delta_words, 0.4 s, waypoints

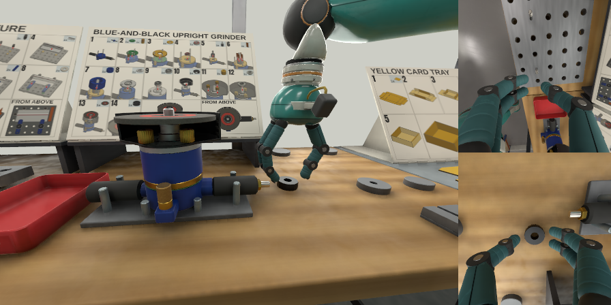R 111 116 284, -3 100 -1, -99 -3 -11, 46, tips 0 -32 146, 12 31 147, -12 31 146. L -479 -47 132, 0 100 0, 7 0 100, 19, tips 0 19 145, 12 -18 146, -12 -18 147. Base. Head -6 16. Camera 148, 0 27 96, 100 0 0

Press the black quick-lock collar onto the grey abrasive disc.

R right 1 down 16 away 1 tipaway 0 close 1t500500500i500500500m500500500 L right 0 open 1t500501500i500499500m500500500 B500500500
